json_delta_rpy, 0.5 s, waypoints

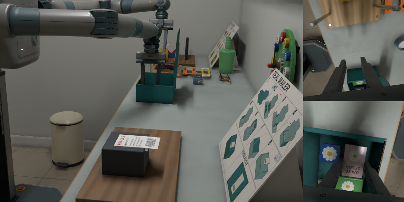R 622 160 885, 0 0 -100, -100 -3 0, 54. L 612 512 1001, 1 -34 -94, 100 3 0, 40. Base. Camera 869 -1443 1332, -14 94 -30, 99 16 3

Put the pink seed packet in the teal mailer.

{"right": {"position": {"x": -1.1, "y": 0.1, "z": -30.2}, "rotation": {"roll": 0.1, "pitch": -0.2, "yaw": 0.0}, "grip": 0.40}, "left": {"position": {"x": -0.3, "y": -0.1, "z": 0.2}}, "base": {"forward": -0.4, "left": 0.0, "turn_left": 0.0}}
